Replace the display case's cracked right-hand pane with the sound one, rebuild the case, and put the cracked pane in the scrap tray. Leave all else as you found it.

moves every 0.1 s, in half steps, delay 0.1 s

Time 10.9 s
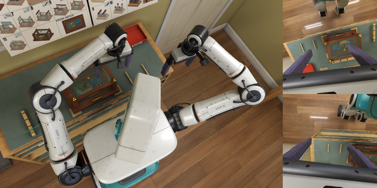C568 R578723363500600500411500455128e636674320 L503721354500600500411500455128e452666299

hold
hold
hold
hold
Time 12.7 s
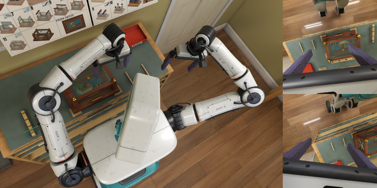C568 R581725364487599499401488502128e643684319 L503720353500600500411500454128e453666299

R505510505491546509500e516530502
R505510505488548511500e515534506
R503512504487550510500e515538506
R501514504485552510500e515538508
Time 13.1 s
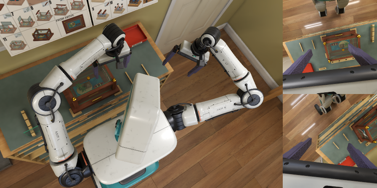C568 R582727365479598497409481538128e647691320 L503721353500600500411500454128e453666299

R497514504483552510500e513538510
R495514505481554510500e510540515
R493516505479554509500e510544515
R489516505477554507500e508542519
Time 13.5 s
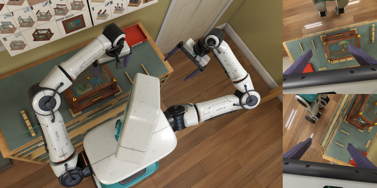C568 R582730366470595494430482569128e649698322 L503721353500600500411500454128e453666299

R487516506475556507500e503540523
R483516506473556506500e501540524
R479514505471554504500e498538528
R477514505469552502500e494536533
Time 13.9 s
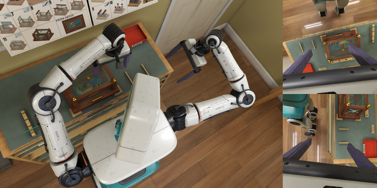C568 R579733367462592491465495594128e650707326 L503720353500600500411500454128e453666299

R473514504468552500500e491534535
R471512502466552497500e489528535
R469510502466552495500e487526537
R467508504467552494500e485524538
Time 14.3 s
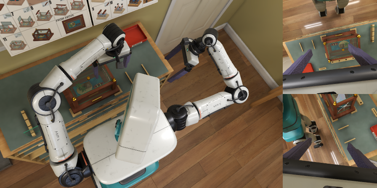C568 R573736368457589484504519598128e648715333 L503720354500600500411500454128e453666299

R465506503469550490500
R466506501469548488500
R464506499469548488500e475512537
R464504499470550484500e477502535 Le498498500
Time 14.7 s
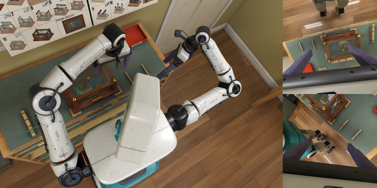C568 R566738369456587480541540582128e644720343 L503720353500600500411500454128e453666299

R464502499472548482500e473498537
R464498499472550480500e471494538 Le500502500
R466498497475548478500e469492536
R468498498479548477500e469484532
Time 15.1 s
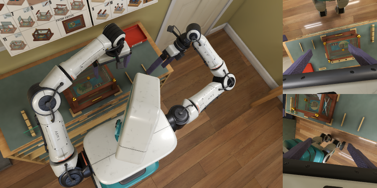C568 R557738369460588476575547547128e636719353 L502721354500600500411500454128e453666299

R470498498483548478500e470482530
R472498498485548478500e470478526
R474498497485546476500e470478526
R476496499489546476500e471476524
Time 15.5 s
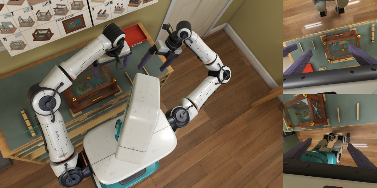C568 R550738368468592477593535510128e630715359 L503721353500600500411500454128e453666299

R478496499491546477500e471470520
R480496497493546477500e474470517
R484494500497546479500e476472513
R486494500499544480500e476470511
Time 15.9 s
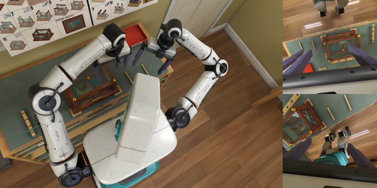C568 R546737368477595480595518475128e624708363 L503721353500600500411500454128e453666299

R488494500500544482500e477470509
R490496503500542482500e479472507
R492496503502540484500e481470504
R492494503504538486500e482470502
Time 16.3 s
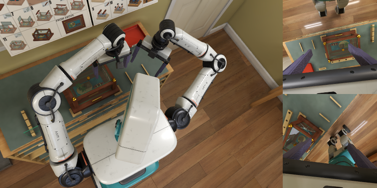C568 R543736368486598486584505446128e619701365 L503721353500600500411500454128e453666299

R494494503506536487500e482472502
R496494503506534487500
R497494504506530489500e486474498
R497496504505528493500
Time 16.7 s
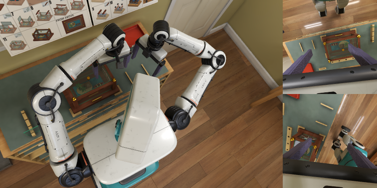C568 R542734369493600493566500425128e615695365 L503721353500600500411500454128e453666299

R499494504505524493500
R499496504505520493500
R500496502505518495500e495482495
R500498502503516496500
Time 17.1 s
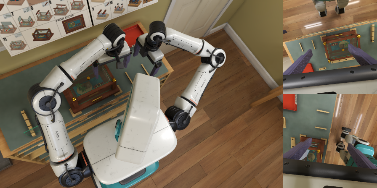C568 R542733370498600498553499415128e613693365 L503720353500600500411500454128e453666299

R500496502502512498500
R500498502502508498500
hold
hold
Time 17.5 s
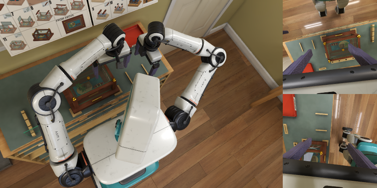C568 R542733370500600500544500410128e612691364 L503721353500600500411500454128e453666299

hold
R476512495500504500460e486478496 L473518488500512500460
R451526489500508500460e469460494 L445538474500526500460
R429534486500510498460e452458500 L426548466500534500460
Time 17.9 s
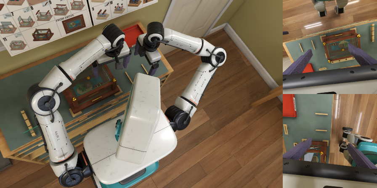C568 R540734370500600500543500410128e611689364 L501722353500600500409500458128e450666298

R421538485500510500500e436470510 L420552463500536500500
R421542487500510502460 L420554465500536500460
R421546485500512502460 L422554465498538500460
R425552486500512502460 L420554463498538502460e426536462
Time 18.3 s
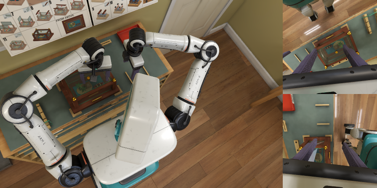C568 R522743366501600500535500406088e594682367 L482735344500600501401501487074e426674290

R435560489502510500460 L420554463500536502470e429538456
R457564492500506500460 L428560466500534500500e435544459
R474562495500502502461 L435568471498530500500e444546464
R490538499 L452574479498522502500e459542476
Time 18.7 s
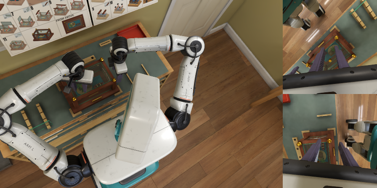C568 R510755364501600500529500404052e584683369 L467746337501600501401501511034e414681283

R498512500 L474570486500514502500e473534490
L489542492
L496514497
hold
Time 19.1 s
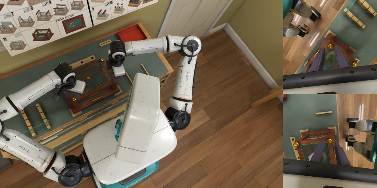C568 R509760364500600500529500404035e583684371 L460760334500600500403500523034e408688280

hold
hold
hold
R498520500500502500494 L498520502500502500494
R498542500500504500500e494504501 L497542504
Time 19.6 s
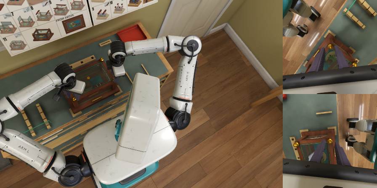C568 R509761364500600500529500404035e583685371 L459761334500600500403500523034e407689280

R498548500e492498499 L498550502
R498538500e492494497 L498540500
R500522498e496494497 L500524500
R500508500
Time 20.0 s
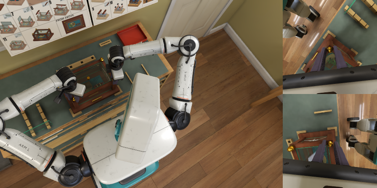C568 R508770364500600500528500404029e581684370 L459770334500600500403500524028e407693281

hold
R500500500500500500472 L500498500500500500472
R500500500
hold
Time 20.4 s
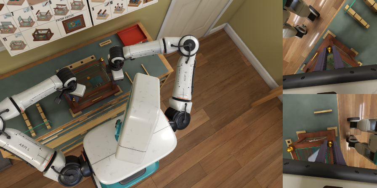C568 R508770364500600500528500404019e581684370 L459770334500600500403500524018e407693281

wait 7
R500500500500454500500 L500498500500456500500
R500500500500410500500 L500496500500410500500e507478495
R500500500500394500500 L500496500500394500500
R500500500500394500500 L500498500500394500500
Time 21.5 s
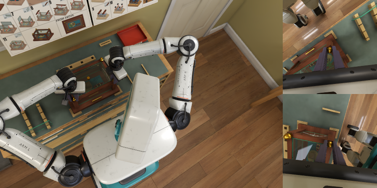C568 R508770364500600500573500431019e581688372 L459770334500600500404500471018e408690281

R500500500500394500500 L500498500500394500500e509476493
R500500500500394500500 L500498500500394500500
R500500500500394500500 L502498500500394500500e513474494
R500500500500394500500e503516506 L502498500500394500500
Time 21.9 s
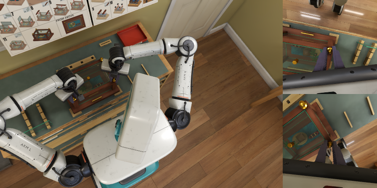C568 R508770364500600500600500505019e582693375 L459770334500600500454500411018e410685280

R500500500500394500500 L502498500500392500500
R500500500500394500500 L502498500500392500500
R502500500500394500500 L502498500500394498500e515474492
R502500500500394500500 L502498500502394500500
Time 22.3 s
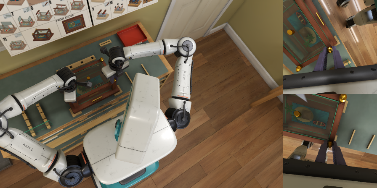C568 R508770364500600500566500575019e582697376 L459770334500600500533500406018e414679279

R502500500500392500500e499512504 L502498500500394500500
R500500500500392498500 L502498500500394500500
R500500500500394498500 L502498500500394500500
R502500500500394500500 L500498500500394500500e513484496
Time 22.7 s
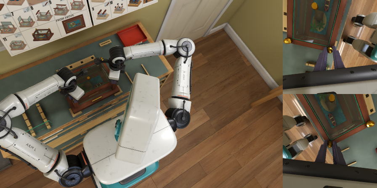C568 R508770364500600500501500600019e582699377 L459770334500600500586500449018e417675279

R502500500500394500500 L500498502500394500500e508490497
R500500500500394500500 L500498502500394500500e502496498
R500500500500394498500 L500498500500394500500e494506499
R500500500500394498500 L500498500502394500500e496502497
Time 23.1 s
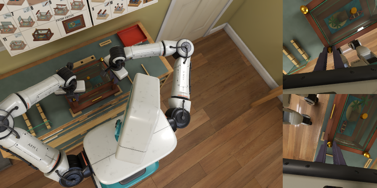C568 R508770364500600500422500563019e582704378 L459770334500600499593500536018e419673278

R500500500500394500500 L500498500502394500500e500500498
R502500500500392500500 L500498500500392500500e500500500
R500500500500392500500 L500498500500392500500e502496498
R500500502500394500500 L500498500500394500500e500500498
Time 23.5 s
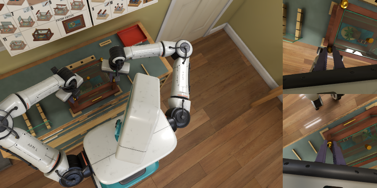C568 R508770364500600500401500487019e582707379 L459770334500600500538500592018e419672278

R500500500502394500500 L500498500500394500500
R500500500502402500510e500508502 L500498500500400500510
R500500500500438500508 L500498500500438500508e512486498
R500500502500478500500
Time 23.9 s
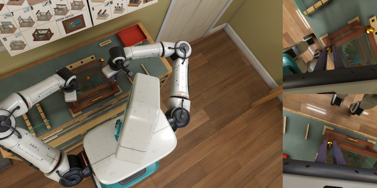C568 R508770364500600500430500429019e582709379 L459770334500600500473500596018e421670278

L500498500
L500498500500500500500
hold
R500500500500508500500 L500500500500508500500
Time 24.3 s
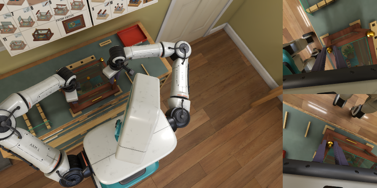C568 R508770364500600500431500428027e582709379 L459769334500600500472500596026e421670278

R500500500500544500500 L500500500500544500500
R500500500500584500500 L500502498500584500500
R500500500500602500500e501482496 L500502500500604500500
R500500500500606500500 L500500500500606500500
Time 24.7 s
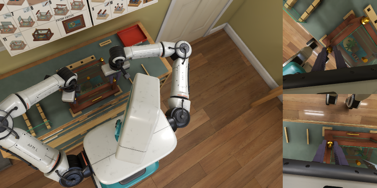C568 R508770364500600500407500463027e582708379 L459770334500600500514500599026e419673278

R500498498500606500500 L500498500500606500500
R500500498500606500500 L500500500500606500500e479526503
R500500500500608500500 L500500500500606500500
R500500500500608500500 L500500500500606500500
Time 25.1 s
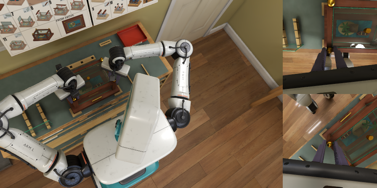C568 R508770364500600500409500541027e582705378 L459769334500600500581500558026e413679279

R500500500500606500500e503484496 L500500500500606498500e486524502
R500500500500606500500 L500500500500606498500
R500500500500606500500 L500500500500606500500
R500500500500606500500 L500502500500606500500
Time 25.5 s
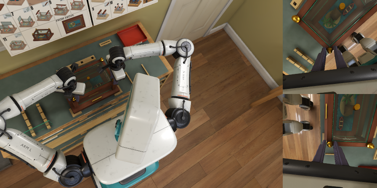C568 R508770364500600500467500594027e582702378 L459769334500600500598500482026e410685280

R500500500500606500500e503480494 L500500500500606500500e492520503
R500500500500606500500 L500500500500606500500
R500498500502606500500 L500500500500606500500
R500500500500606500500 L500500500500606500500e492518503
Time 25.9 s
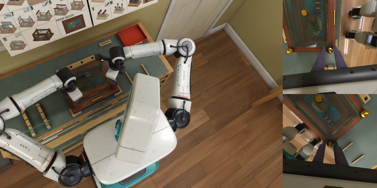C568 R508770364500600500545500589027e582698376 L459769334500600500555500417026e408690281

R498500500500606500500 L500500500500606500500
R500500500500606500500 L500500500500608500500
R500500500500606500500e501478492 L500502500500608500500e494516501
R500500500500608500500 L500500500500606500500
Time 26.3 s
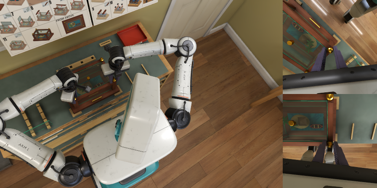C568 R508770364500600500598500520027e582694375 L459770334500600500468500405026e406695282

R500498500500606500500 L500500500500606500500
R500500500500606500500 L500500500500606500500e496516503
R500502500500606500500 L500500500500606500500
R500500500500606500500 L500500500500606500500
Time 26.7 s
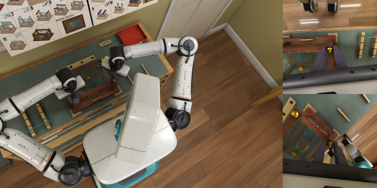C568 R508770364500600500582500443027e582689373 L459769334500600500409500458026e404699282

R500500500500606500500e496474485 L500500500500606500500e497512504
R500500500500600500500 L500500500500598500500
R500498500500562500500 L500500500500562500500
hold
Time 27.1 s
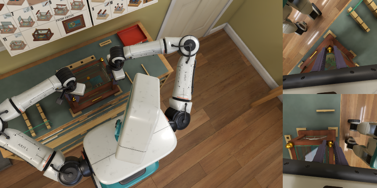C568 R508770364500600500529500404027e581685371 L459769334501600500403500522026e404702283

R500500500500502500500
R500500500500500500474 L500500500500500502474
hold
R500500500
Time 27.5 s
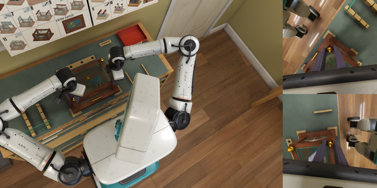C568 R508770364500600500528500404027e581685371 L459770334500600500403500524026e404702283

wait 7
L500502500
hold
hold
R500500500500456498500 L500502500500456500500
R500500500500410498500 L500502500500410500500e503486496
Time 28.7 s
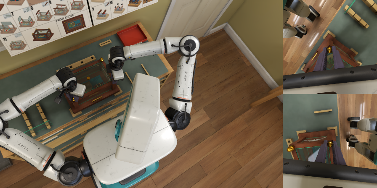C568 R508770364500600500528500404019e581685371 L459770334500600500403500524018e404702283

R500500500500394500500 L500502500500394500500
R500500500500394500500 L500502500500394500500
R500500500500394500500e503518508 L500502500500394500500e503482494
R500500500500394500500 L500502500500392500500
